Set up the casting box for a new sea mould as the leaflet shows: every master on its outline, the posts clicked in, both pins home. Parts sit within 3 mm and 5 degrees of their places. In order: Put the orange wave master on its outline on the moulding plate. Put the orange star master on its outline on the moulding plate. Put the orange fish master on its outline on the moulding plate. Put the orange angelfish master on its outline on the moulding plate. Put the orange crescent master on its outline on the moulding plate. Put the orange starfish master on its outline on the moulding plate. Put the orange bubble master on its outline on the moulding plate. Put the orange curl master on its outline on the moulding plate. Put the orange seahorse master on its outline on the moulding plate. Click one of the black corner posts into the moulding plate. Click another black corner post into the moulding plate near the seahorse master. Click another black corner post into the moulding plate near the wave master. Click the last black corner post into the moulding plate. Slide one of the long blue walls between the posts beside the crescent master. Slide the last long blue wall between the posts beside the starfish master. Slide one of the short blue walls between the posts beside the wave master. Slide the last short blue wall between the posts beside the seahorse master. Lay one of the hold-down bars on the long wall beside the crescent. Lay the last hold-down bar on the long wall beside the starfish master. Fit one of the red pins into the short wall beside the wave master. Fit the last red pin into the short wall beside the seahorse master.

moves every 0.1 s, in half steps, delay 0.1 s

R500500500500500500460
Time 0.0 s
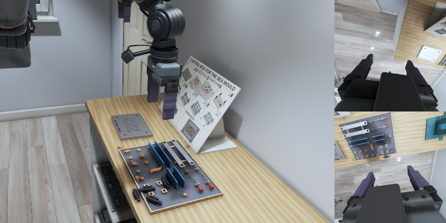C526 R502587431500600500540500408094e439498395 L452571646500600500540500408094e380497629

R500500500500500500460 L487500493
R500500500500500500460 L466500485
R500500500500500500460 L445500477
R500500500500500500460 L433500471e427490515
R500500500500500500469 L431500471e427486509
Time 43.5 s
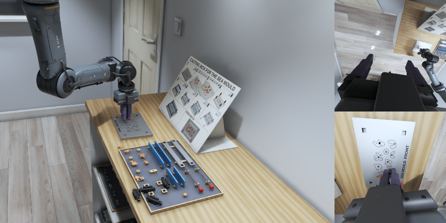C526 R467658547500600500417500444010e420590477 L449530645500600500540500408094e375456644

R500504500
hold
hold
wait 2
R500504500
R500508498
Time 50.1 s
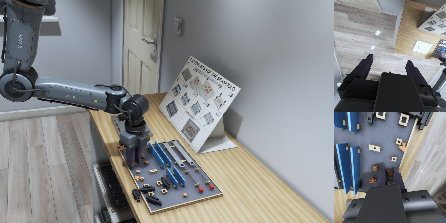C526 R484661471500600500432500426021e397588464 L449530645500600500540500408094e375456644

hold
R500500500500500500497
hold
R500500500500500500497
R500500500500500500497
R500500500500500500497
R500500500500500500497
R500500500500500500497
R500500500500500500497
R500500500500500500497
R500496500500500500497
R500488500500500500497
R500482504
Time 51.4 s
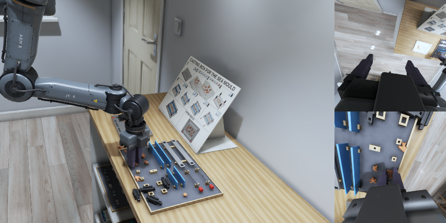C526 R484661471500600500432500426018e397588463 L449530645500600500540500408094e375456644

R501476508
R498480522500502502497
R498488544
R499496572500500500497
R495500595500502500497
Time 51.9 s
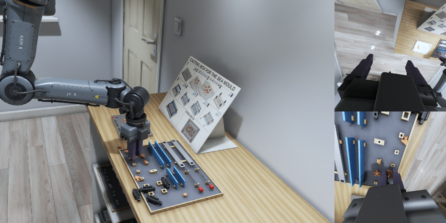C526 R483656479500600500432500427018e400589457 L449530645500600500540500408094e375456644

R493500609502504500497
R491500615
R490498618500502500500
R488498618500502500500
R488500618502502500500
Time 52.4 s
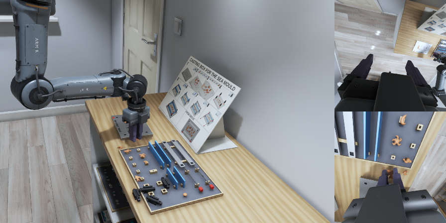C526 R481656506500600499430500428018e412591457 L449530645500600500540500408094e375456644

R486500618502504500500
R487498614
R488498606500502500500
R491500589
R492502565
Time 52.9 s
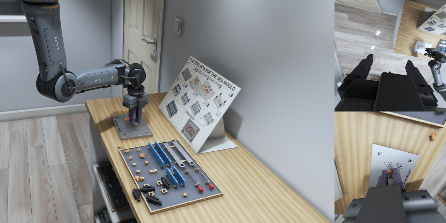C526 R478656540501600499428500430018e425590477 L449530645500600500540500408094e375456644

R496504537
R498506516
R500506504
R500506500
R500506500
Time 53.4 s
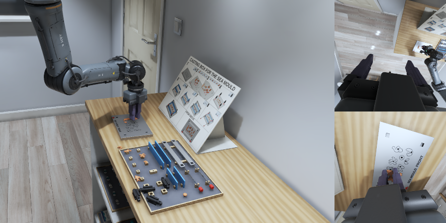C526 R477657548500600500428500430018e425589482 L449530645500600500540500408094e375456644

R500506500
R500504500500502500500
hold
R500502500
hold
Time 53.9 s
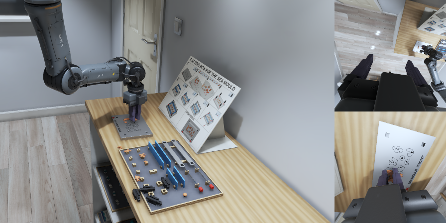C526 R477658548500600500428500431018e424589482 L449530645500600500540500408094e375456644

hold
hold
R498504500
R498508500
R498508500
R500508500
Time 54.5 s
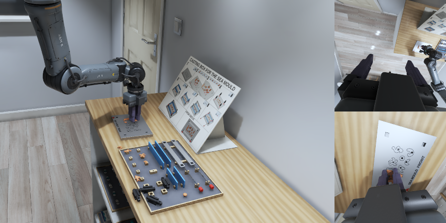C526 R476660548500600500428500431018e423589483 L449530645500600500540500408094e375456644

R502508500e498502496
R500508500
R500508498
R500508498
R500506500
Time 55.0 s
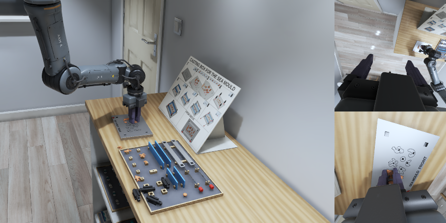C526 R477662548500600500428500431018e423589483 L449530645500600500540500408094e375457644

hold
hold
R502502500500500500513
hold
hold
hold
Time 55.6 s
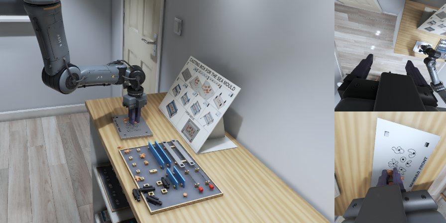C526 R477662548500600500428500431025e423589483 L449530645500600500540500408094e375457644

R500500500
hold
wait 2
R500492500
R500482500
R501470492
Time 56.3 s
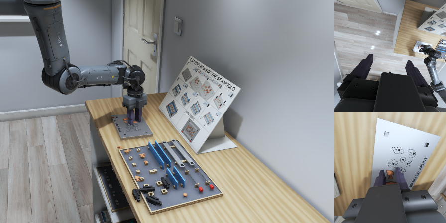C526 R477661548500600500428500431031e423589482 L449530645500600500540500408094e375457644

R502464482498500498500
R506464459498502498500
R508470435496504496500
R509484411493506495500
R512496394491508495500
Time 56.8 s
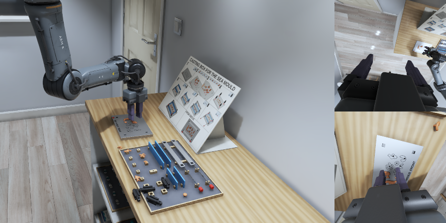C526 R478652537503600497426501432031e428591466 L449530645500600500540500408094e375457644

R513500388491508495500
R513502386491508495500
R513502384491508493500
R515500384491508493500
R513500386491508495500
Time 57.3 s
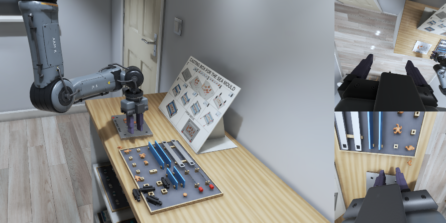C526 R482652505509599489421500438031e425589443 L449530645500600500540500408094e375457644

R513500386491506495500
R513500386491506493500
R513500384489508493500
R513500386489508495500
R515500390491508495500
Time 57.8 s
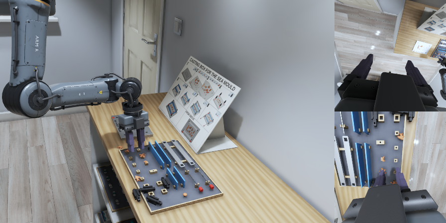C526 R485652473513597480417500444031e412585431 L449530645500600500540500408094e375457644

R510502402493506495500
R508504419493504495500
R507506445494504497500
R505508467
R501510486498502498500
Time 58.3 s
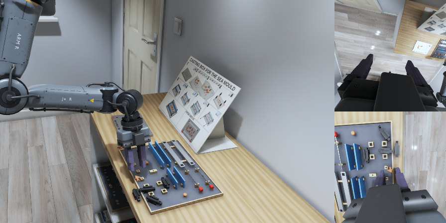C526 R488652451516595474414500448031e401585435 L449530645500600500540500408094e375457644

R498512496
R500508500
R502506502
hold
hold
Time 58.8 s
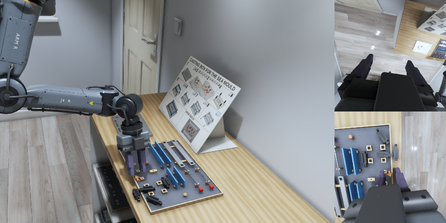C526 R488655450516595474414500449031e400585436 L449530645500600500540500408094e375457644

hold
R500500500500500500469
hold
hold
hold
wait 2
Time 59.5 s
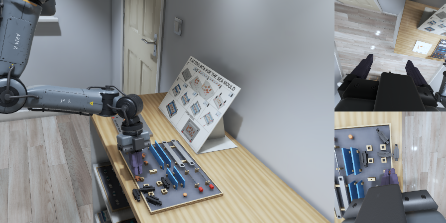C526 R488655450516595473414500449000e400585436 L449530645500600500540500408094e375457644

hold
hold
R502506496
R507516491
R509522489500498500500
R509522491
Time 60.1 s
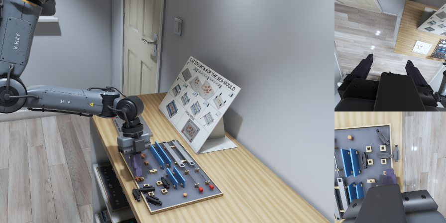C526 R489657448516595474414500448000e399586441 L449530645500600500540500408094e375457644

R505520491
R504516496
R500510500
R495504509
R491502513
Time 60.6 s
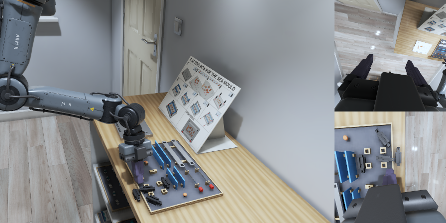C526 R490662447516595474415500448000e399587444 L449530645500600500540500408094e375457644

R491500513
R495494509
R500482502
R504480496
R502490496
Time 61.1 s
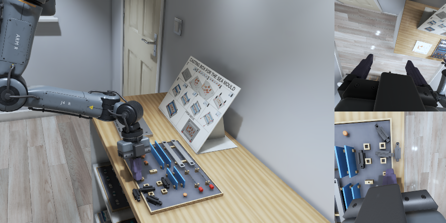C526 R489659449516595474415500448000e399586441 L449530645500600500540500408094e375457644

hold
hold
hold
R498492502500500500534
R498484504
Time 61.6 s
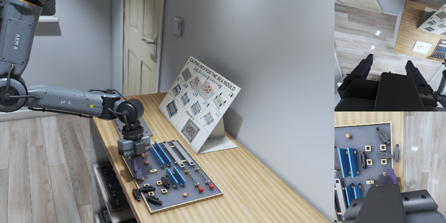C526 R488658449516595474415500448000e399586440 L449530645500600500540500408094e375457644

R496482504
R496486504
hold
R500498500
hold
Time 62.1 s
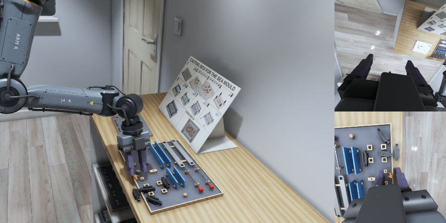C526 R488655450516595474415500448034e400585437 L449530645500600500540500408094e375457644

R500500500
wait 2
R500500500500498500500
R502500500500492500500
R502500502500478498500
R504500504500462498500
R505500506502446496500
